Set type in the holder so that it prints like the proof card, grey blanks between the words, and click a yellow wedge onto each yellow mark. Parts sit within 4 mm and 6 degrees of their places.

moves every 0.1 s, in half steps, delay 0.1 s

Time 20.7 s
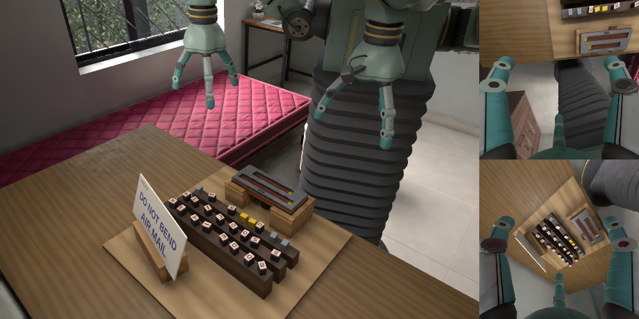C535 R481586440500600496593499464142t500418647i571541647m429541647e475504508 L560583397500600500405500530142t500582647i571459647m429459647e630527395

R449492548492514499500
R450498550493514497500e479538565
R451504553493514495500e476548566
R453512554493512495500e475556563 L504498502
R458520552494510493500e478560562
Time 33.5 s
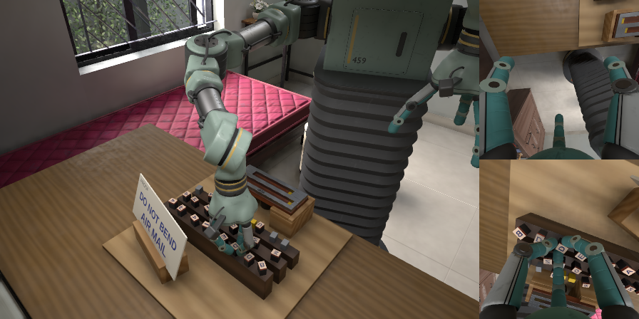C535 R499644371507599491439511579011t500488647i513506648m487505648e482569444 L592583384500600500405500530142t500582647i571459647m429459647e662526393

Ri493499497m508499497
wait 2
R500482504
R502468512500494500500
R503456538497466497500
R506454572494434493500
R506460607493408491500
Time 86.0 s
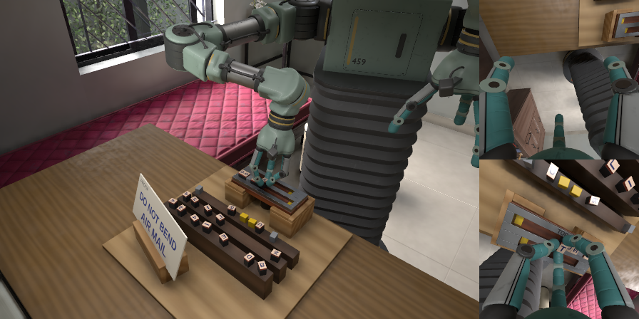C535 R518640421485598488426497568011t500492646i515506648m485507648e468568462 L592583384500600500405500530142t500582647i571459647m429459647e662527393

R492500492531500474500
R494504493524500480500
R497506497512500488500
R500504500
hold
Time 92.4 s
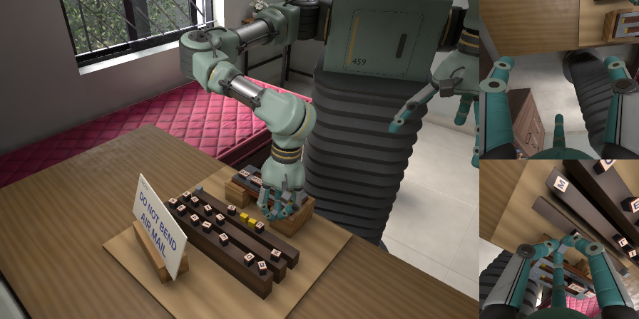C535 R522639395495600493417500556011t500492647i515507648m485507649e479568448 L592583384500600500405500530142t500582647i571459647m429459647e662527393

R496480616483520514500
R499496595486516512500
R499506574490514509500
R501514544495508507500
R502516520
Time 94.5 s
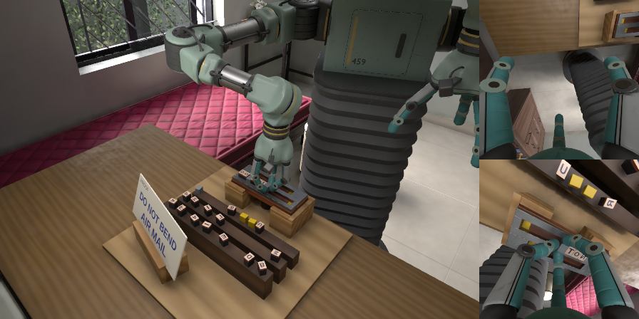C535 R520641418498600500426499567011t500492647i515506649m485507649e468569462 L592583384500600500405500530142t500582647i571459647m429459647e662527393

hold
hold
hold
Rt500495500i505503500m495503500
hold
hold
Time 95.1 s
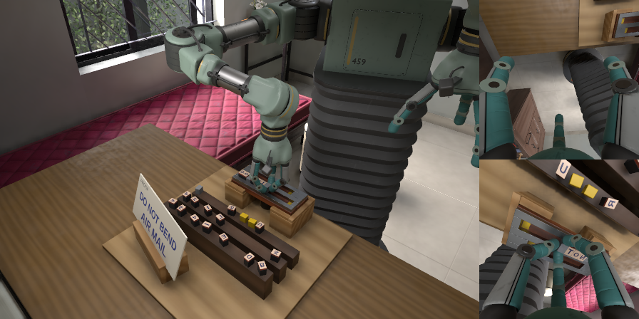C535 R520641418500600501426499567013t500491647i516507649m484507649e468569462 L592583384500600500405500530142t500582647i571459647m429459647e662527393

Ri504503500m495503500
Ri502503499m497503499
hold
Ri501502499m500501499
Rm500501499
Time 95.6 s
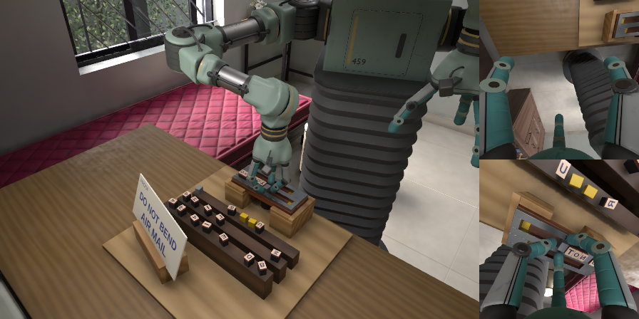C535 R520641418500600501426499567025t500487647i521512647m479512647e468569462 L592583384500600500405500530142t500582647i571459647m429459647e662527393

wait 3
R502484501
R500472496500502500500
R496466464496512498500i500500499
R492470427494524498500
R488478395495534496500
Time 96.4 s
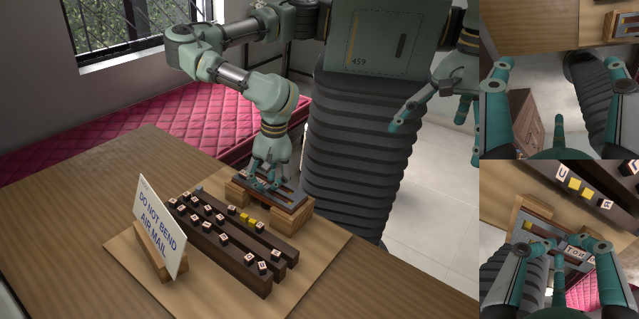C535 R519638416500600501427499569026t500487647i521512647m479512647e468568462 L592583384500600500405500530142t500582647i571459647m429459647e662527393

R488486380495536496500
R487492373495536496500
R485494372493534497500
R485494372492534499500
R484494374492534499500
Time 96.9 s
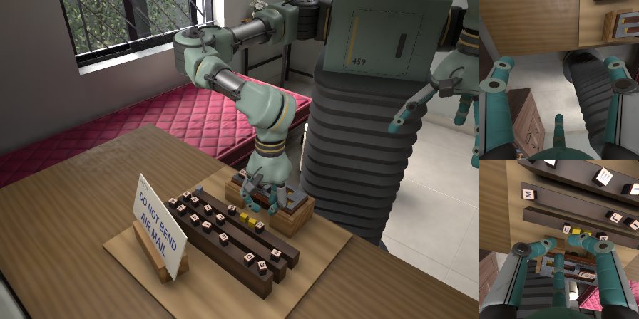C535 R516636390503600497448504585026t500487647i521512646m479512647e476568450 L592583384500600500405500530142t500582647i571459647m429459647e662527393

R486496381492532499500
R488498391492530499500
R491502409494526499500
R493506430493522501500
R496510459
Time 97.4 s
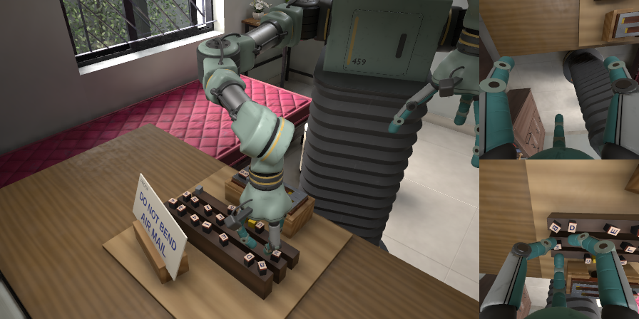C535 R513635364503600492470509595026t500487647i521512646m479512647e491569436 L592583384500600500405500530142t500582647i571459647m429459647e662527393

R498512484497506501500
R499510497
hold
hold
hold
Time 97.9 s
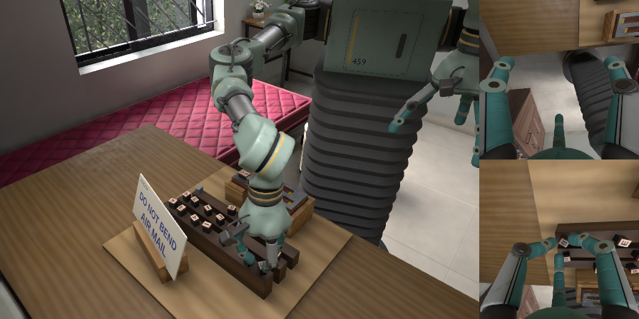C535 R512638358503599490476510596026t500487647i521512646m479512647e497571433 L592583384500600500405500530142t500582647i571459647m429459647e662527393

R502506505t500494500i496498500m504498500
R502516505498502499500
R500522504t500495500
R500520504i498499500m502499500
R501516503
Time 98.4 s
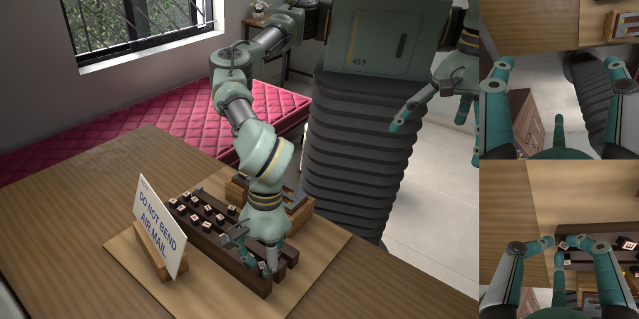C535 R512641358503599490476511597024t500481647i518510646m482510647e496573433 L592583384500600500405500530142t500582647i571459647m429459647e662527393

R501512503
hold
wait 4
R500496504
R499496506
hold
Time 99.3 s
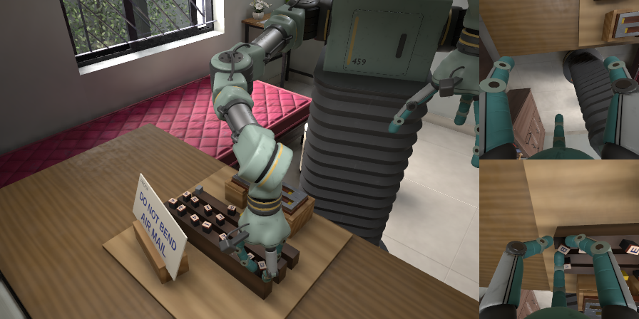C535 R512644358503599490476511597023t500480647i517510646m483510647e497574433 L592583384500600500405500530142t500582647i571459647m429459647e662527393

hold
hold
Rt500507500i496498500m504497500
hold
Rt500506500i496497501m505497500
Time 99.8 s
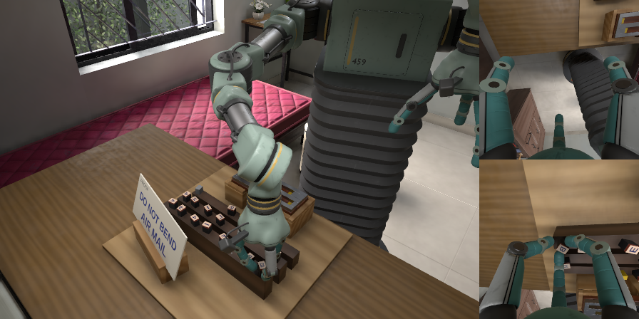C535 R512644358503599489476511597019t500484647i516509646m484509647e496574433 L592583384500600500405500530142t500582647i571459647m429459647e662527393

Rt500503500i495497500m506497499
Rm506497499
Ri494498499m507497498
Ri493498499m508498498
hold
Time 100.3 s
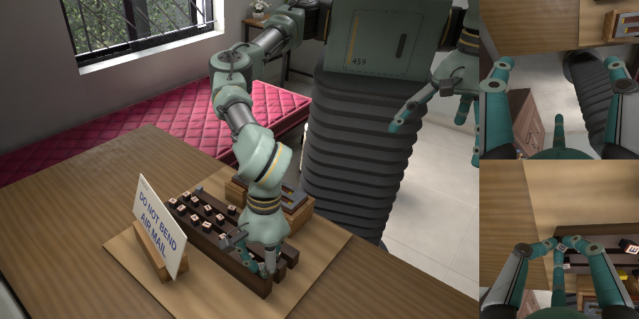C535 R512643358503599489476511597011t500488647i514506648m488506648e496574433 L592583384500600500405500530142t500582647i571459647m429459647e662527393

Ri493499498
hold
hold
R502484505
R503470512500506500500
R508460538496520500500e460492527
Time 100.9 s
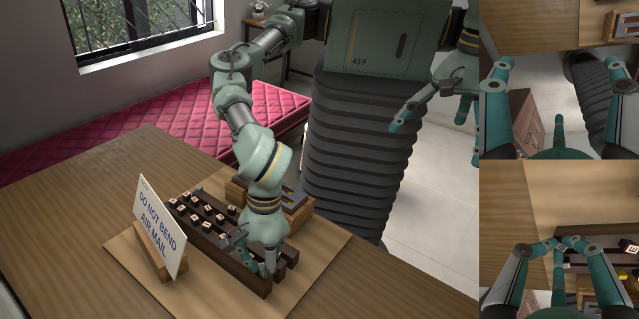C535 R512643358503599490476511597011t500488647i513506649m488506648e496574433 L592583384500600500405500530142t500582647i571459647m429459647e662527393

R514462569492536499500
R521468594487548499500
R524474612486554498500
R528480627485558500500
R532486640487564501500
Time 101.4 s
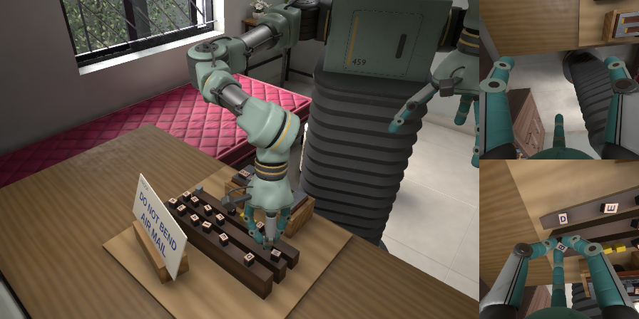C535 R515636372499598482502518598011t500488647i513506649m488506648e482573445 L592583384500600500405500530142t500582647i571459647m429459647e662527393

R536490646486566503500
R535494641485566504500
R533498632487562505500
R527502609489554504500e498502506
R522508586494544504500e503492493
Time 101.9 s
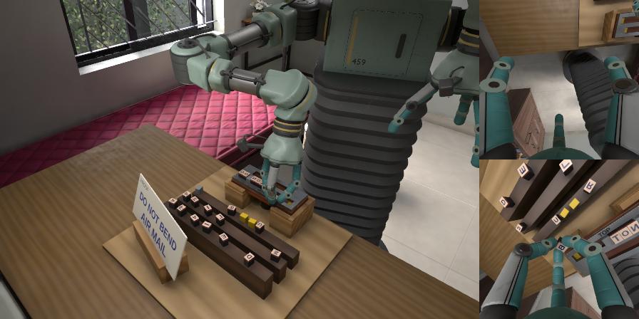C535 R521634402486595474547530583011t500488647i513506649m488506648e472575457 L592583384500600500405500530142t500582647i571459647m429459647e662527393

R515512552497526503500e505486489
R509516525499512502500e507494490
R503514508e505498493
hold
hold
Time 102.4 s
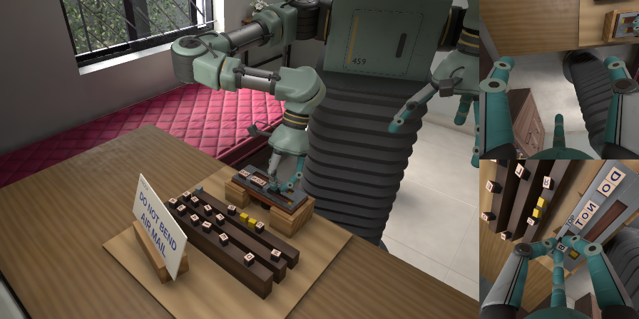C535 R524637414479594474562533571011t500488647i513506649m488506648e472573456 L592583384500600500405500530142t500582647i571459647m429459647e662527393

hold
R503502503497502501500
R504508506496502500500e500504500
R507510509e502496496
R507504509e502494496
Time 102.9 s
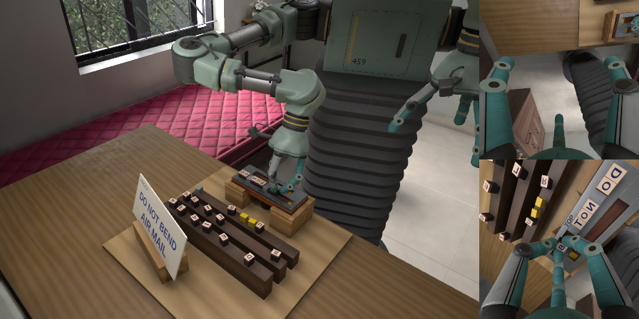C535 R524639414479594473562534570011t500488647i513506649m488506648e473574456 L592583384500600500405500530142t500582647i571459647m429459647e662527393

R505500504505500493500e497492503
R500498500514500487500e489504515
R493500495525500478500
R492502492531500474500
R494504493525500478500
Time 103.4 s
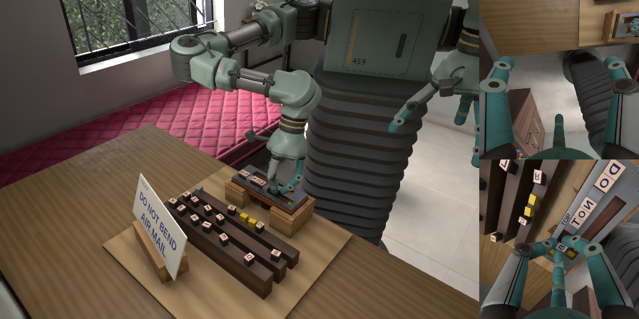C535 R524639414487598482565522573011t500488647i513506649m488506648e471573457 L592583384500600500405500530142t500582647i571459647m429459647e662527393

R497506497512500488500
R500506500
hold
R502498501
hold
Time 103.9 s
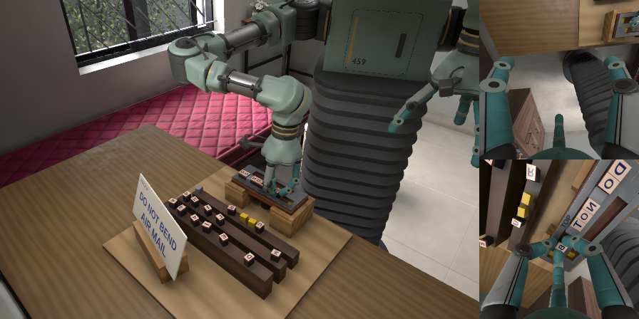C535 R524641413495599490566511574011t500488647i513506649m488506648e470575460 L592583384500600500405500530142t500582647i571459647m429459647e662527393

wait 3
R502498501
hold
hold
R502498501t500494499i505503500m496503500
hold
Rt500494499m496502500
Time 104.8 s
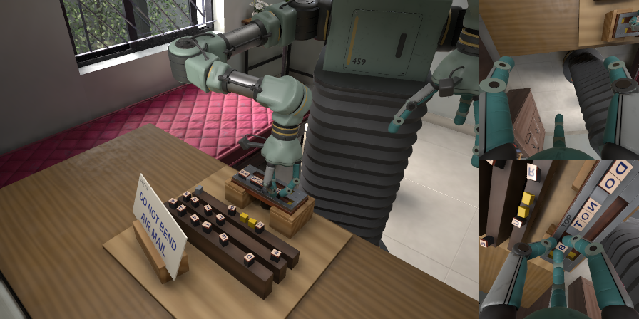C535 R524641413494599490566511574015t500485646i515507649m486507648e470575460 L592583384500600500405500530142t500582647i571459647m429459647e662527393

Rt500496501i503502500m495503500
Ri501501499m497502499
Rt500499501i500502499m499501500
hold
Rt500501500i500501500
Rm500501499
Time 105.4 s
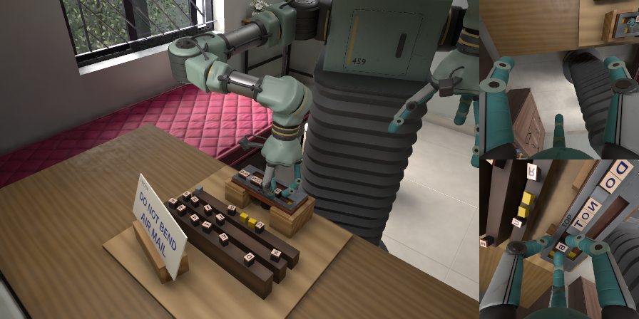C535 R524641413494599490566511574024t500481647i518510647m482509648e470575460 L592583384500600500405500530142t500582647i571459647m429459647e662527393

Ri501500500
hold
Ri500500499
hold
R501494503
R498484504
R491472501500502500500
R471468477503506499500
R447472447505514498500
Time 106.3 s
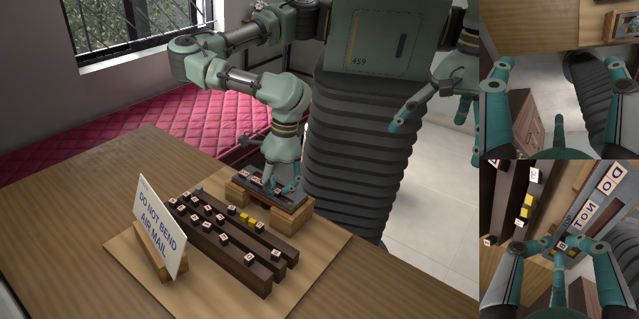C535 R523638413495599490566511574024t500481647i518510647m482510647e470574460 L592583384500600500405500530142t500582647i571459647m429459647e662527393

R427482421508518497500
R416488407507520494500
R413492402507518494500
R413494402506518496500
R417496408505518498500
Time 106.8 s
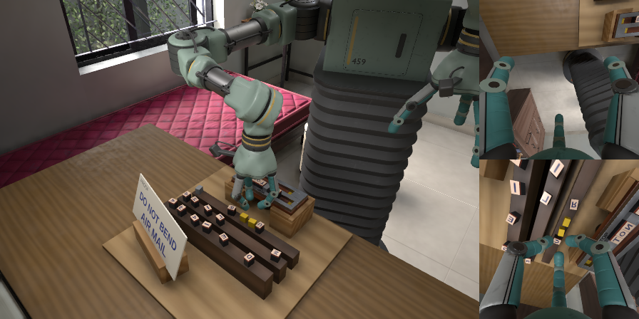C535 R506636395497600496576504565024t500481647i518510647m482510647e471570458 L592583384500600500405500530142t500582647i571459647m429459647e662527393

R424498418503518497500
R436500431503514497500
R451504446502512496500
R470510468
R488514488
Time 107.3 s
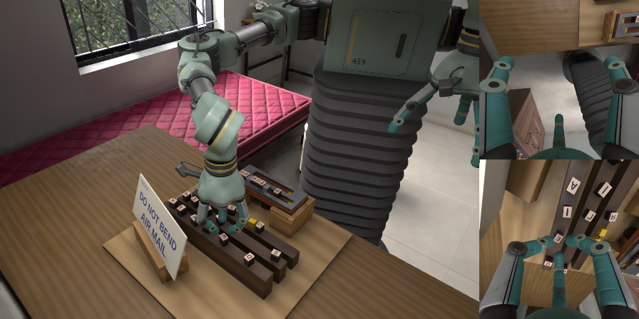C535 R491636378500600500583500556024t500481647i518510647m482510647e478569448 L592583384500600500405500530142t500582647i571459647m429459647e662527393

R498510499
R501502503499500502500
hold
hold
R502508501t500497500i502501500m499501500
R502516501
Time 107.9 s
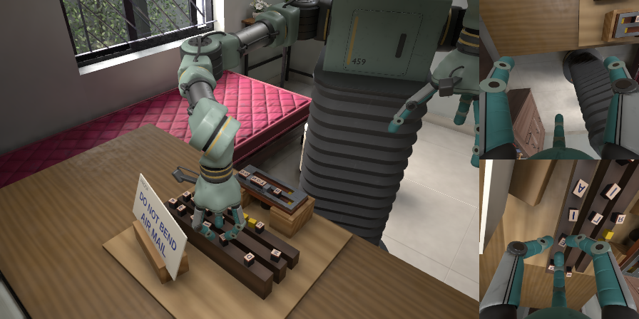C535 R490638377500600500583500555024t500481647i518510647m482510647e480571447 L592583384500600500405500530142t500582647i571459647m429459647e662527393

R503524503i501501500
R503522503
R501516503
R501510503
R501504503
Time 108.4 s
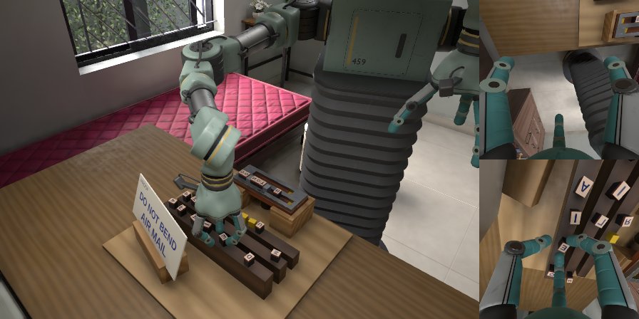C535 R490643377500600500583500555028t500478647i519511647m481511647e480573447 L592583384500600500405500530142t500582647i571459647m429459647e662527393

hold
hold
hold
Rt500506502i496497501m504497501
hold
Rt500506501i496497501m505497500
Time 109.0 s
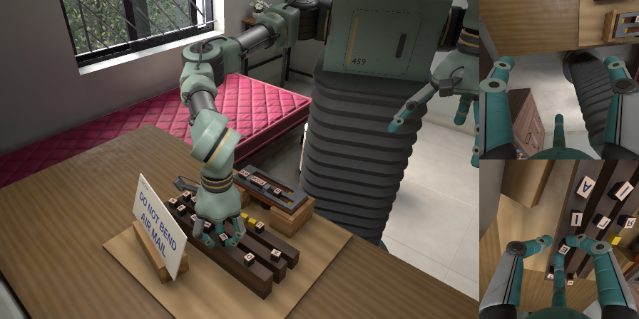C535 R490644377500600500583500555024t500481648i518510647m482510648e480574447 L592583384500600500405500530142t500582647i571459647m429459647e662527393

Rt500510498i494497499m507496498
Ri493497499m508496498
Ri492498498
Rm507499498
hold
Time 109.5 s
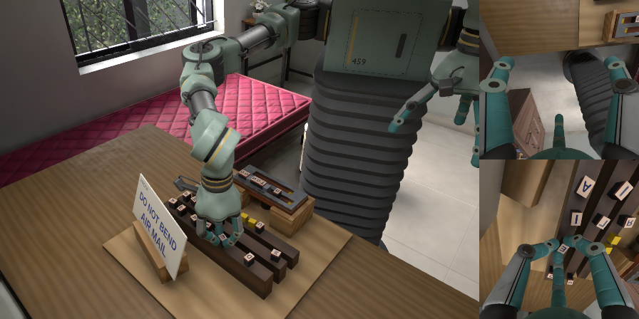C535 R490644377500600500583500555011t500492647i515507648m485506648e480574447 L592583384500600500405500530142t500582647i571459647m429459647e662527393

hold
R503482503500498500500
R508468508500492500500
R525456522503464503500
R545456537506432507500
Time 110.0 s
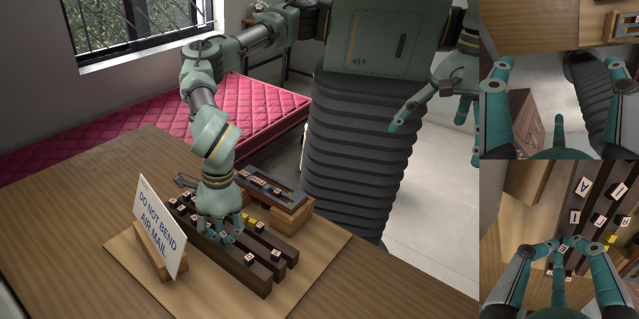C535 R491641377500600500582500558011t500492647i515507648m485507648e480573447 L592583384500600500405500530142t500582647i571459647m429459647e662527393

R570462556509404510500
R582470568510390513500
R591478576509384515500
R593484579506384516500
R596490580503384514500
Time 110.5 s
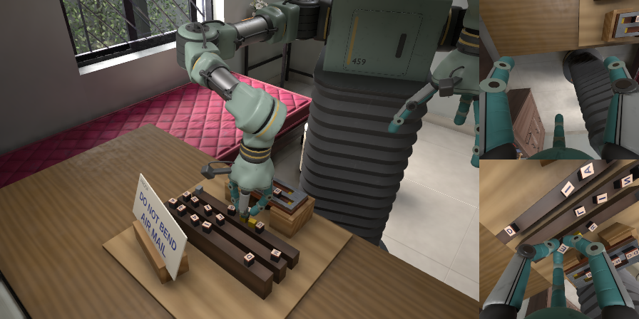C535 R506634390489599502519500598011t500492647i515507648m485507648e477564449 L592583384500600500405500530142t500582647i571459647m429459647e662527393

R594494579501386513500
R587500576499392513500
R578502568497400512500
R563508555496418509500
R547512542496438505500
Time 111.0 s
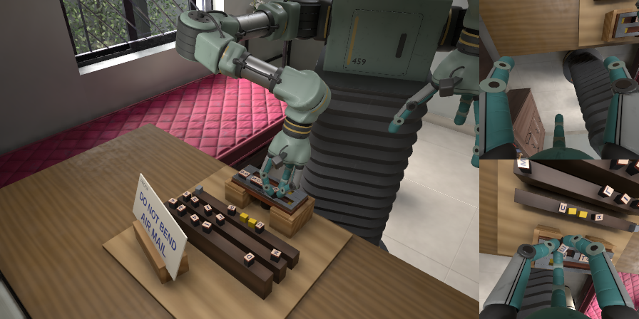C535 R525634406482598488440499580011t500492647i515507648m485507648e478558448 L592583384500600500405500530142t500582647i571459647m429459647e662527393

R527518524497464503500
R512520512
R502514505500496500500
R501506503
hold
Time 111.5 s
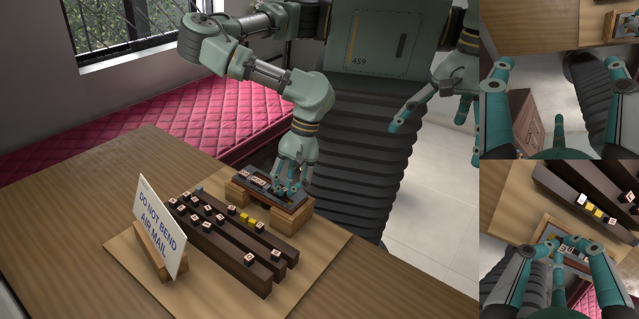C535 R530638410483597482424498565011t500492647i515507648m485507648e479559447 L592583384500600500405500530142t500582647i571459647m429459647e662527393

hold
hold
R498500504501500498500
R494500508503498499500
R488500512
R485498515
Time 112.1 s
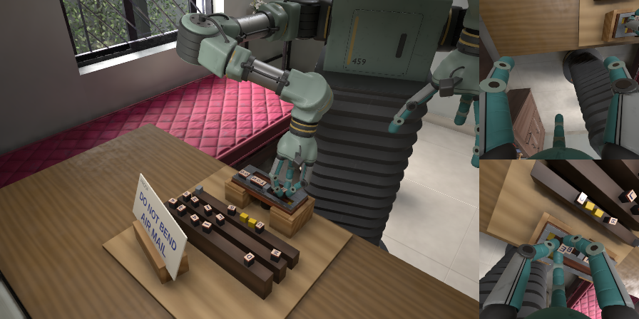C535 R529638410484597483424498564011t500492647i515507648m485507648e478559448 L592583384500600500405500530142t500582647i571459647m429459647e662527393

R485498515
R485498515
R490498513
R493498510
R498502506
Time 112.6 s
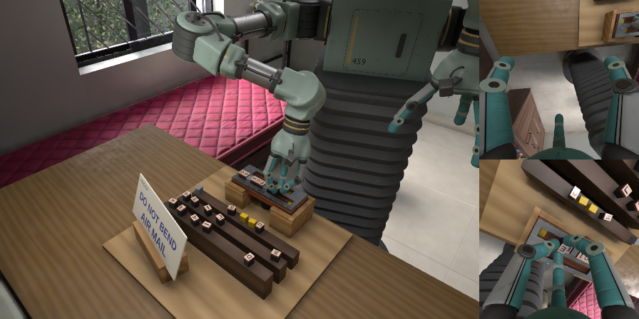C535 R526638413484597484423498564011t500492647i515507648m485507648e475559451 L592583384500600500405500530142t500582647i571459647m429459647e662527393

R500506504
R506506507
R508502508501500498500
R506500507508500492500
R501498503514500487500
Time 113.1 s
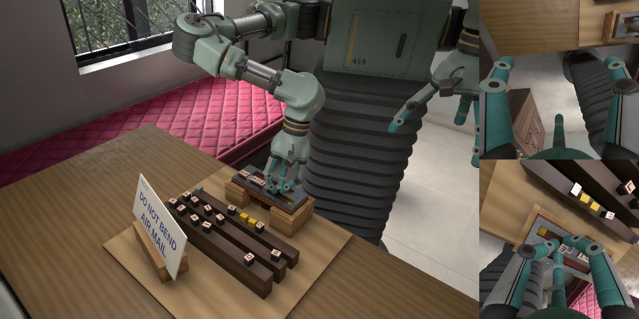C535 R526640414484597484423498564011t500492647i515507648m485507648e475560451 L592583384500600500405500530142t500582647i571459647m429459647e662527393

R495500496525500478500
R492500492531500474500
R494504493525500478500
R497506497512500488500
hold
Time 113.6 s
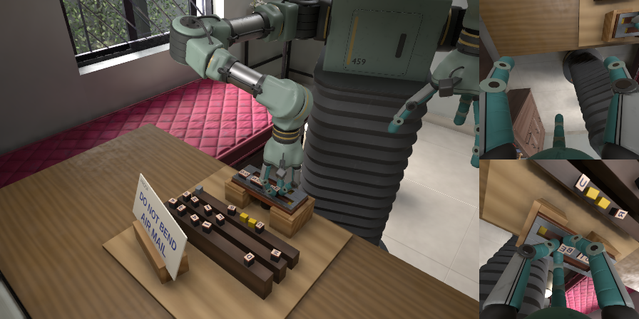C535 R525641413500600501423499564011t500492647i515507648m485507648e473562454 L592583384500600500405500530142t500582647i571459647m429459647e662527393

R499500502
hold
hold
hold
Rt500494500i505503500m495503500
hold
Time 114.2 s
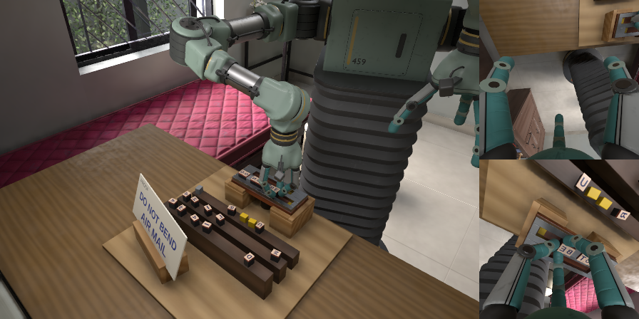C535 R525641413500600502423499564012t500492647i515507648m485507648e472563455 L592583384500600500405500530142t500582647i571459647m429459647e662527393

hold
Ri504503500m496503500
Ri502502499m498502499
Rm498502499
hold
Ri500501499
